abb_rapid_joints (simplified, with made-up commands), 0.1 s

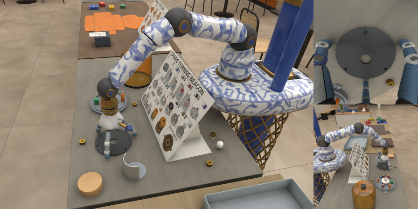R joints -14 67 0 67 1 47 3, 625 141 14, -1 1 -100, 99 17 0, 142, tips 0 -90 142, 77 45 142, -77 45 142. Torso joints 582. Base. Camera 635 848 722, -20 -77 -60, -97 23 4
MoveAbsJ [-13.6,66.8,0.1,66.7,0.6,46.7,3.4], v10, fine, tool0;
g_MoveTo 142.1;
Set_thumb [0.0,-89.5,142.2];
Set_index [76.8,44.6,142.4];
Set_middle [-77.3,44.7,142.3];
Set_torso [582.3];
Set_base [0.0,0.0,0.0];

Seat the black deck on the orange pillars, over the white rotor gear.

MoveAbsJ [-13.7,67.1,0.1,66.5,0.6,46.5,3.4], v20, fine, tool0;
Set_thumb [0.0,-89.6,142.1];
Set_index [77.3,45.0,142.0];
Set_middle [-77.9,45.1,141.8];
